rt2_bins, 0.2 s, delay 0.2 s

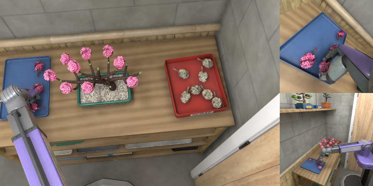R 649 79 792, -28 11 -95, 88 -36 -31, 37, tips 15 17 122, 25 67 123, 6 72 123, -8 30 72, -16 31 63. Base. Camera 9 -212 2053, 36 -15 -92, -39 -92 0

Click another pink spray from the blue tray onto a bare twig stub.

0 128 128 128 128 128 128 194 129 129 128 128 128 128 128 128 128 128 127 125 128 128 127 128 128 128
